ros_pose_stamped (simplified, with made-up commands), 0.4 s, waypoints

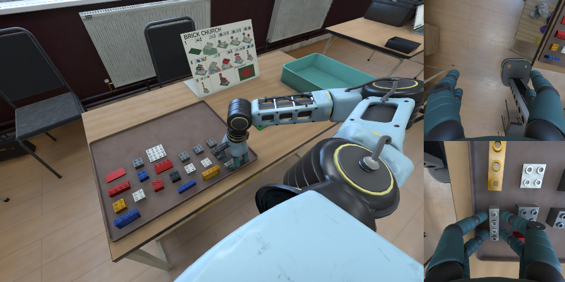R 307 -351 26, 0 0 -100, 99 -15 0, 19, tips 18 -18 131, 19 17 131, -19 17 131, -19 -17 131. L 397 338 314, 0 0 -100, 0 -100 0, 112, tips 19 66 131, 19 -66 131, -19 -66 131, -19 66 131. Head -44 50. Camera 108 -54 556, 46 -45 -77, -70 -72 0
right_pose: {position: {x: 0.3070, y: -0.3514, z: 0.0262}, orientation: {x: 0.758, y: 0.652, z: 0.000, w: 0.001}}
right_gripper: {position: 0.0191}
right_thumb: {thumb_x: 0.0183, thumb_y: -0.0184, thumb_z: 0.1308}
right_index: {index_x: 0.0186, index_y: 0.0170, index_z: 0.1306}
right_middle: {middle_x: -0.0186, middle_y: 0.0171, middle_z: 0.1305}
right_ring: {ring_x: -0.0186, ring_y: -0.0173, ring_z: 0.1306}
left_pose: {position: {x: 0.3969, y: 0.3383, z: 0.3144}, orientation: {x: -1.000, y: 0.000, z: 0.001, w: 0.000}}
left_gripper: {position: 0.1117}
left_thumb: {thumb_x: 0.0186, thumb_y: 0.0661, thumb_z: 0.1310}
left_index: {index_x: 0.0186, index_y: -0.0661, index_z: 0.1310}
left_middle: {middle_x: -0.0186, middle_y: -0.0661, middle_z: 0.1310}
left_ring: {ring_x: -0.0186, ring_y: 0.0661, ring_z: 0.1310}
head: {pan: -0.769, tilt: 0.873}

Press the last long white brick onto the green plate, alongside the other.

right_pose: {position: {x: 0.3071, y: -0.3508, z: 0.0248}, orientation: {x: 0.758, y: 0.652, z: 0.001, w: 0.001}}
right_gripper: {position: 0.0147}
right_thumb: {thumb_x: 0.0183, thumb_y: -0.0135, thumb_z: 0.1309}
right_index: {index_x: 0.0186, index_y: 0.0141, index_z: 0.1308}
right_middle: {middle_x: -0.0186, middle_y: 0.0137, middle_z: 0.1307}
right_ring: {ring_x: -0.0186, ring_y: -0.0139, ring_z: 0.1308}
left_pose: {position: {x: 0.3969, y: 0.3384, z: 0.3144}, orientation: {x: -1.000, y: 0.000, z: 0.001, w: -0.001}}
